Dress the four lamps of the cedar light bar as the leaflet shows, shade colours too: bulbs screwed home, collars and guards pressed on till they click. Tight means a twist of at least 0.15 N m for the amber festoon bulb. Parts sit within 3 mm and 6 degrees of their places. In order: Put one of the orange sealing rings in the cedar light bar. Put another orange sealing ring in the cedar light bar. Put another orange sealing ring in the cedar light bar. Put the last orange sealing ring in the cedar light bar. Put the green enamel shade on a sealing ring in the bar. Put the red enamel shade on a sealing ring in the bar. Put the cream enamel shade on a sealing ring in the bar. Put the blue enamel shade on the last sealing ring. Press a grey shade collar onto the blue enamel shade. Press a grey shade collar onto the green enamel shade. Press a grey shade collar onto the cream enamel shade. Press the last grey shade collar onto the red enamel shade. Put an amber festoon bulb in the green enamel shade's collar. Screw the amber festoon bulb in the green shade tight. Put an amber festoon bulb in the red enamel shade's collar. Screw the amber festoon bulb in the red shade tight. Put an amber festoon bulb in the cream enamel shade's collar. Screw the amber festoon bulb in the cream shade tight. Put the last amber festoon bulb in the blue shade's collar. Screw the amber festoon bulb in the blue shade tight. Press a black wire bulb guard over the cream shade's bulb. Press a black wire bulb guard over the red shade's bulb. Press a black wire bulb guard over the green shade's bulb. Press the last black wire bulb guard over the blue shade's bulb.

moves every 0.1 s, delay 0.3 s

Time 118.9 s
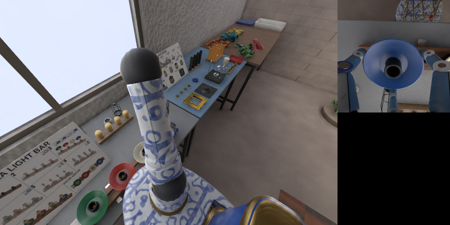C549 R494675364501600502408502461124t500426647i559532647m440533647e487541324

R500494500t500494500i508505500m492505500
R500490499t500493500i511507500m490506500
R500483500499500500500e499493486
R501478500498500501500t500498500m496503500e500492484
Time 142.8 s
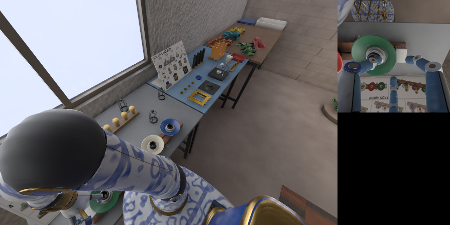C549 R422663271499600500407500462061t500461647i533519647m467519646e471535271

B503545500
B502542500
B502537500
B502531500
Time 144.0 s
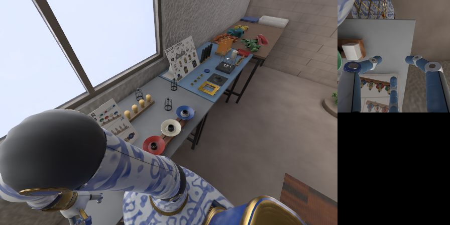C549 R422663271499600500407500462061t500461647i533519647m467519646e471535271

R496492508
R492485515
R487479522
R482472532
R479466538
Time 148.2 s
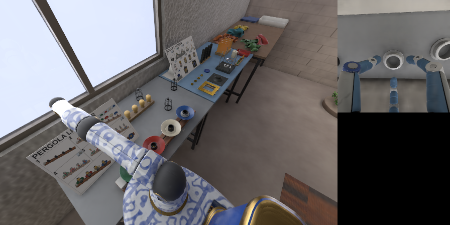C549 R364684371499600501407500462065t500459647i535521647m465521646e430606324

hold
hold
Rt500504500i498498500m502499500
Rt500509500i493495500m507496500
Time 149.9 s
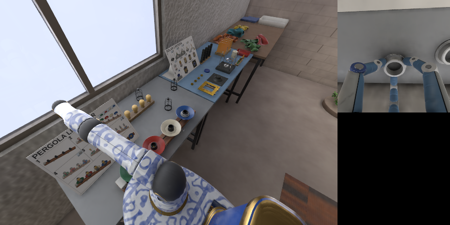C549 R364685371499600501407500462044t500473646i527516647m474516646e430604324

R510441500e506462492
R512439500e508464492
R518440500e512461492
R526443500m526486487e516457491
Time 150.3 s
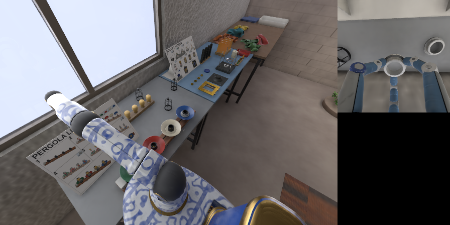C549 R366665371499600501407499462044t500473646i527516647m474516646e432588322

R533446500e520454489
R538449501e524455488
R540451501
R541453501
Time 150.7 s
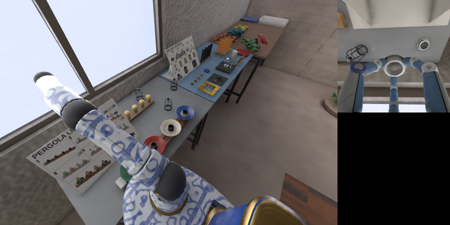C549 R375640371498600501407499462044t500473646i527516647m474516646e439569317

R541461500
R543470501
R549482501
R556493502t500520492i471482483m527487487
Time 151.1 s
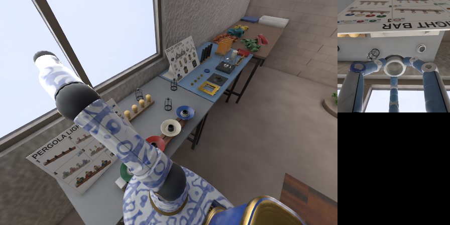C549 R392620372498600501407499462044t500473646i527516647m474516646e451552312

R560503501
R561510501
R559519502
R557525502499501499500
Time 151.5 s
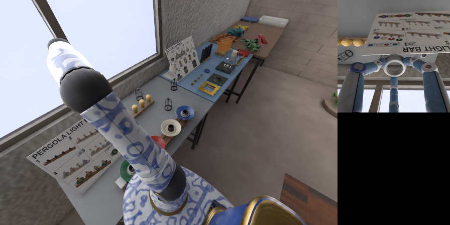C549 R414614372498600501407499462044t500473646i528516647m474516646e465540306

R555528501
R555529501
R556529501
R556529501e510497501
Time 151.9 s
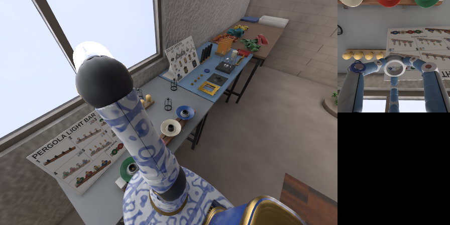C549 R439623373498600500407498463044t500473646i528516647m474516646e477535304

R555529501
R555529501
R555529501
R555529501501501498500t500519492i470484483
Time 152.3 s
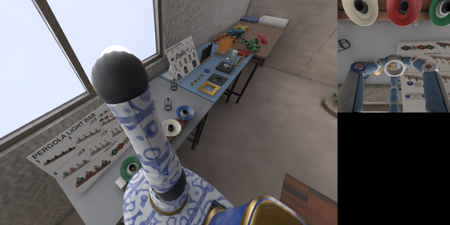C549 R462636373498600500407498463044t500473646i528516647m474517646e482533305

R555528501
R553528501
R545526500
R534524500
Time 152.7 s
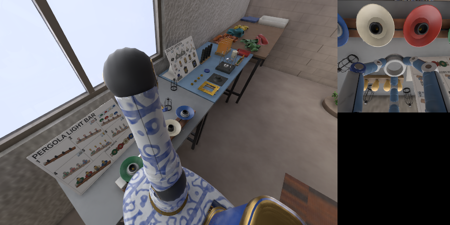C549 R486649373499600501407499463044t500473646i528516647m474516646e486535311

R521521500
R511517500
R505510500
R502505500
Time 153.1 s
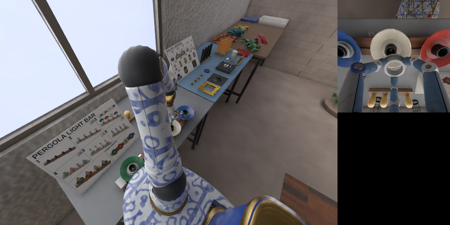C549 R503660374499600501407499464044t500473646i528516647m474516646e489538320

R500501500500500500500
Ri469484482
hold
hold
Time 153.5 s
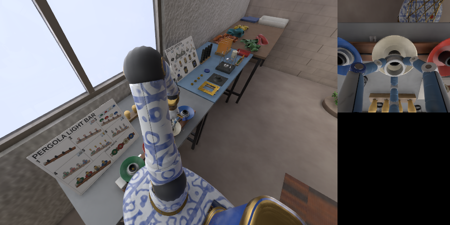C549 R505664374499600501407499464044t500473646i528516647m474516646e489539322

hold
R501504499500500501500
R503508498
R502508499
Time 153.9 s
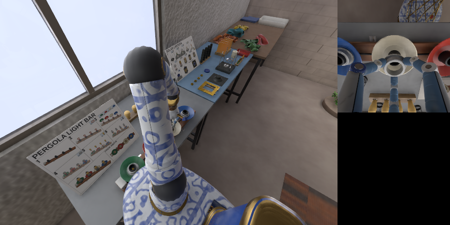C549 R505664373499600501407499464044t500473646i528516647m474516646e489539322

R500507499
R500507500
R501507500
R500504500
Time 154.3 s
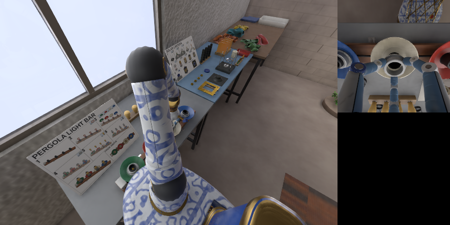C549 R506667373498600500407498464044t500473646i528516647m474516646e490541325

hold
R500500500
hold
R500502500t501518493i469484481m527487487
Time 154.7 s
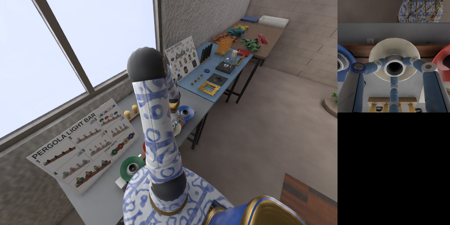C549 R506669373498600501407498464044t500473646i528516647m474516646e490541326

R500509500
R500517500
R500518500e499510514
R500514500t501518493i471485484e499508511
R500510500t500521491i474485488m525484487e500506508
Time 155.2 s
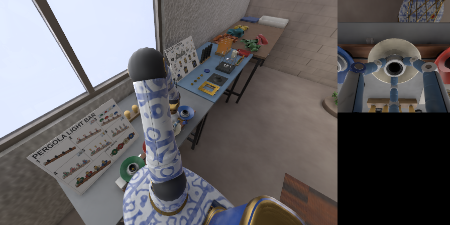C549 R506673373498600500407498464043t500473646i526515646m474516646e490543329

R500510500499500500500e500506506
R500506500e499504503
R500503500
R499500500500500500500
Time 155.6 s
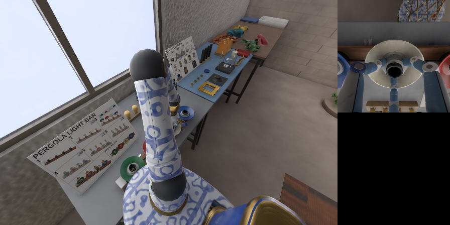C549 R506674373498600500407498464043t500473646i526515644m474516645e490545331

R499499500
R500499500
hold
R500499500
hold
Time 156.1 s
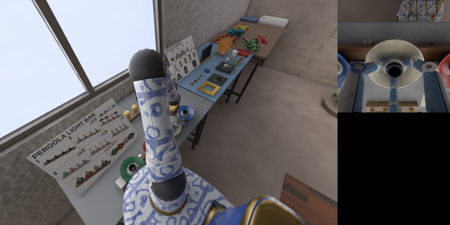C549 R506674373498600500407498464043t500473646i526515645m474516646e489544330

Rt500516493i480488491m520489491
Rt500506498i493496498m507496498
R500500500t500499500i501500500m499500500
Rt500499500i501501500m499501500
R500499500t500498500i501501500m499501500
R500498500t500498500i502501500m499501500
R499496500t500493500i505503500m495502500
R499493500t500492500i506504501m494503500
R498489499i505503501m496502500
R494481498i502501501
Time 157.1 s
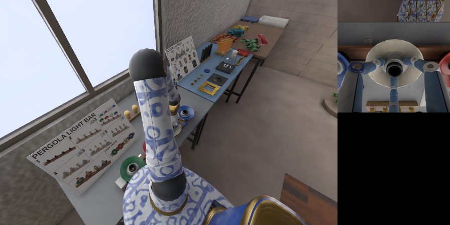C549 R506673373498600500407498464051t500468647i529517646m471518646e490544329

R486474497
R472471494500499500500
R459471492500498500500
R450472490500497500500
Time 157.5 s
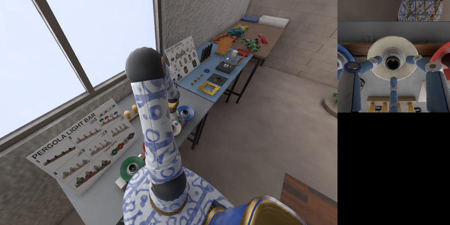C549 R503665372498600500407498464062t500462647i534520647m467519646e488540323

R446472489499496500500
R445471489499496500500
R445471489499495500500
R446471489500494501500
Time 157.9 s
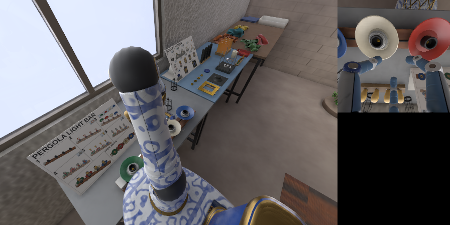C549 R483653368498600501408499460062t500462647i534519647m467519646e485534309

R445471489500493501500
R446471489499494500500
R445472489499494500500
R445472489500494501500
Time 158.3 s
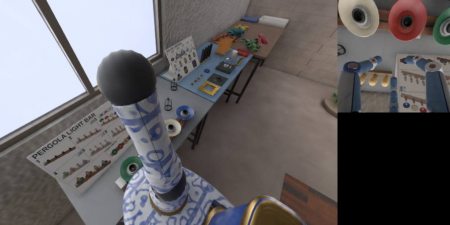C549 R460640364499600501412499452061t500462647i534519647m467519646e485532300

R446472488500494501500
R446471489499493500500e481505497
R445472489499493500500
R444476489500494500500
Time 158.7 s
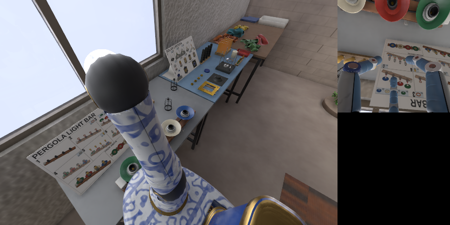C549 R437628359499600501417500445061t500462647i534519647m467519646e481532298

R443480489500494501500
R440488488499493501500
R439496488499493500500
R438501488500493500500
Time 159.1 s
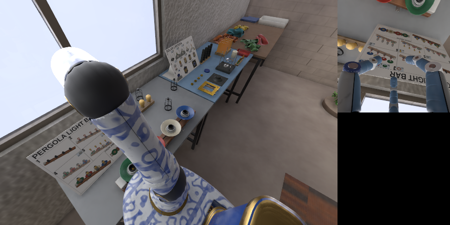C549 R413617354500600501422500437061t500462647i534519647m467519646e470536298

R439503488500493501500
R443509488500493501500
R447518490500494501500
R453532491500495501500
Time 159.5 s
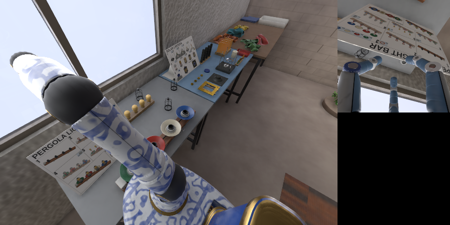C549 R387616348501600500429501429061t500462647i534519647m467519646e453547302

R460544493500497501500
R464550494500498501500
R466553495500498502500
R470557496
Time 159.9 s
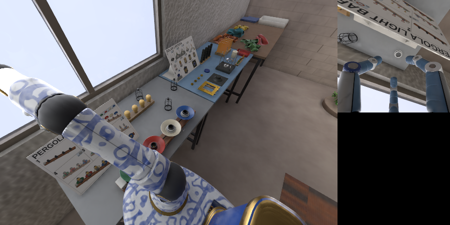C549 R367628344501600500434501425061t500462647i534519647m467519646e438563305

R476559497
R484560499
R491560500
R495554501
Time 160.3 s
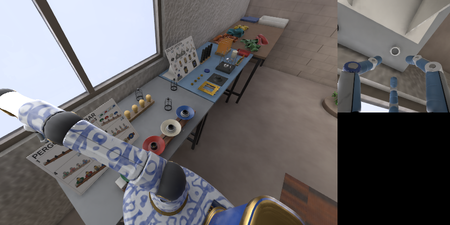C549 R354651341501600500436501424061t500462647i534519647m467519646e428582308

R497545501
R498533502
R499522501
R500512501
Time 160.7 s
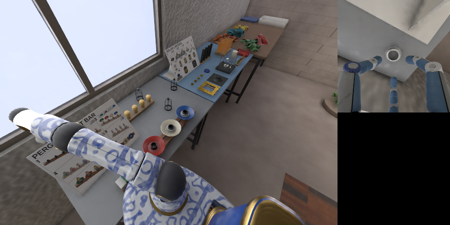C549 R351673341500600500435500424061t500462647i534519647m467519646e424594309

R500505501
hold
hold
R500500500
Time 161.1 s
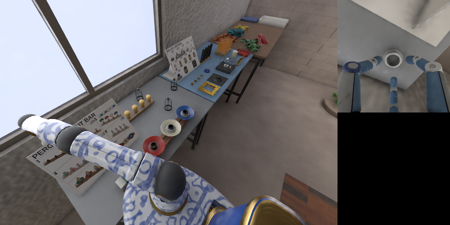C549 R351680341500600500435500424061t500462647i534519647m467519646e424598309

Re498502498
hold
hold
R501503500t500497500i502501500m498501500
R500508501500499499500
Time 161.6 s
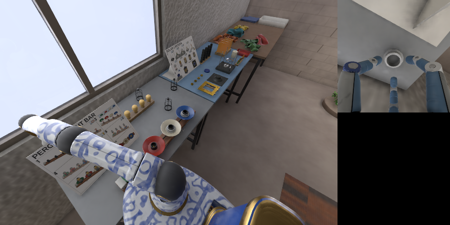C549 R351680341500600500435500424061t500462647i534519647m467519646e423598309

R500512500t500498500
R500515500500500500500
R500515500
R500513500
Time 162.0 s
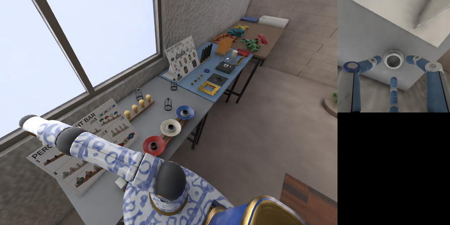C549 R351682341501600500436501423065t500459646i535520647m465520646e423601309

R500508501
hold
hold
hold
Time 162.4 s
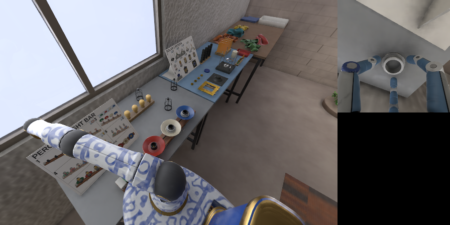C549 R351688341501600500436500423066t500459646i535520647m465520646e423605309

Rt500505500i495497500m504497500
Rt500511500i490494500m509495500
Rt500512500i489494500m510494500
Rt500511500i491495500m510495500
Rt500505498i493496497m507496498
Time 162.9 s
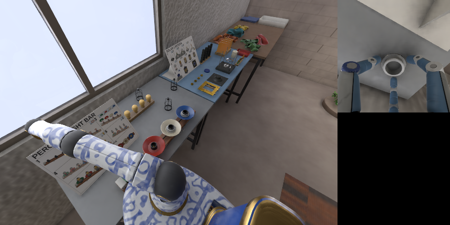C549 R351688341500600500436500423062t500461647i534519647m466519646e423605309

Rt500512495i483490492m516491493
Rt500520491i474485486m525485487
Rt500521491i472484485m527485486
R500498500t500520492m526486487
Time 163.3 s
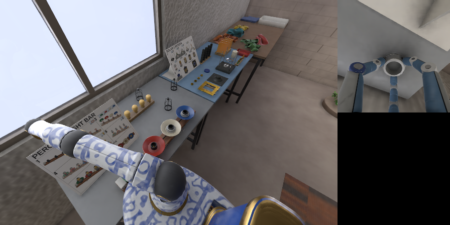C549 R351688341500600500436500423046t500470647i527516647m473516647e423605309

R500493500
R501484499
R501474499
R501463499
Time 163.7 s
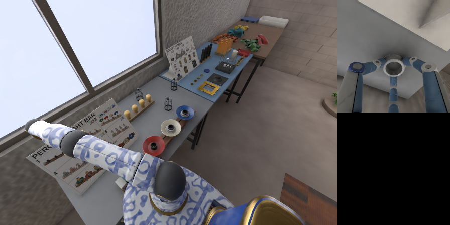C549 R351688341500600500436500423044t500471646i527516647m474515646e423604309

R503453498
R504445497
R505440496
R507440494
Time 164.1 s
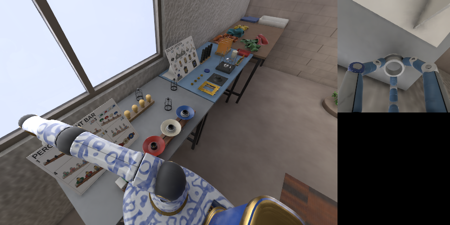C549 R351675341500600500436500423044t500471646i527516647m474515646e424593308

R509440491500501499500
R514442487500502499500m526487488e512464486
R519444482499503500500
R522446479499504500500
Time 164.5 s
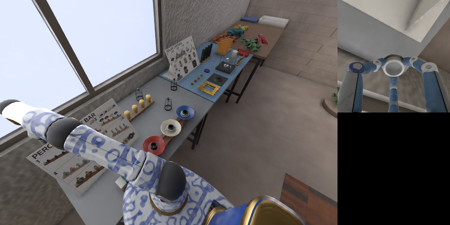C549 R354650339500600500436500423044t500471646i527516647m474515646e429579306

R523448478500505499500
R525456476500507499500
R528467473500508499500
R533480469499509499500m527488487
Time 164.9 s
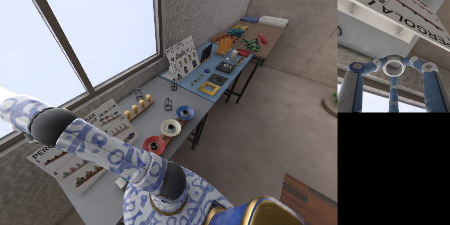C549 R361626331499600500432499427044t500471646i527516647m474515646e438560298

R537492464499510499500
R538504463499511499500
R536515466500510499500
R532527469500509499500
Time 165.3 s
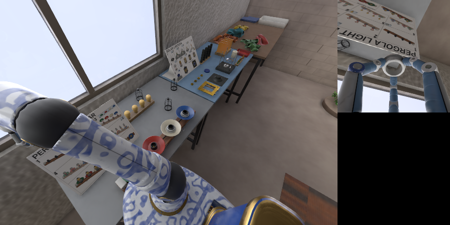C549 R374614319499600500423499436044t500471646i527516647m474515646e453544288

R530536469499509499500e520489486
R530541469499509499500t500518493i471484484
R531543470499509499500
R530542471499508500500
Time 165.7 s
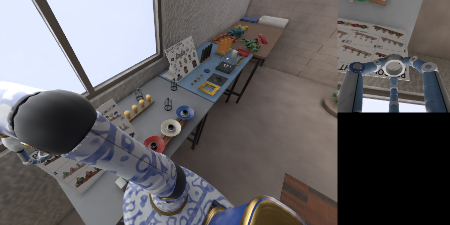C549 R389623305500600500415500447044t500472646i527515647m474516646e465536281

R529540472500507500500
R526535475500505500500
R521529479
R515521485
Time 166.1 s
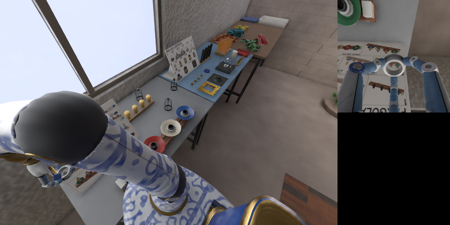C549 R402641292500600500409500459044t500472646i527515647m474516646e470534278

R509513490
R505507495
hold
hold
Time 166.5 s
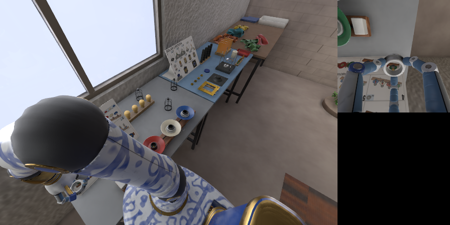C549 R410652284500600500408500462044t500472646i527515647m474516646e470534276

hold
R500500500500501500500 B500499500
B499494500
B497487500
B495480500
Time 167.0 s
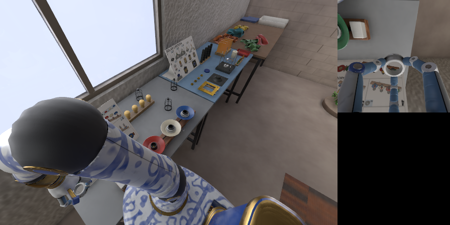C549 R411654283500600500408500462044t500472646i527515647m474516646e470535276

Ri470485483m526487488 B494474501
B493468501
B492462500
B491457500
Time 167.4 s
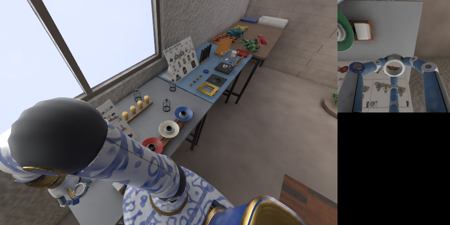C549 R411654283500600500407500462044t500472646i527515647m474516646e471535277

B490453501
B489450501
B488447501
B488446501
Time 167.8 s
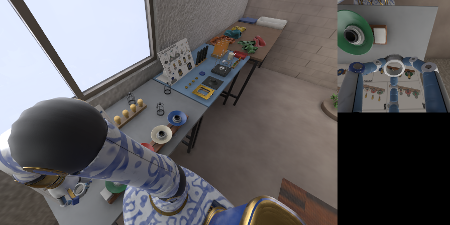C549 R411654283500600500407500462044t500472646i527516647m474516646e472535277

B488445501
B488446501
B488447501
B489449501
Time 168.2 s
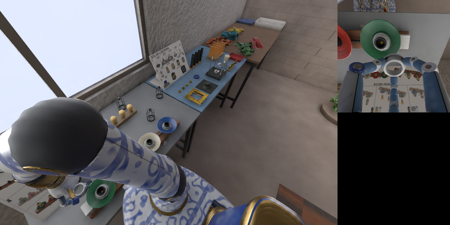C549 R411654283500600500407500462044t500472646i527516647m474516646e472535278

B490452501
B491457500
B491461500
B492466501
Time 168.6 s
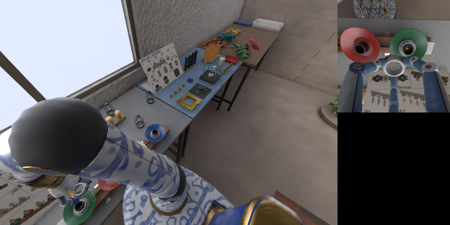C549 R411654283500600500407500462044t500472646i527516647m474516646e471535277

B494472501
B496479500
B497486500
Rt501517494i469484483m526488488 B498492500
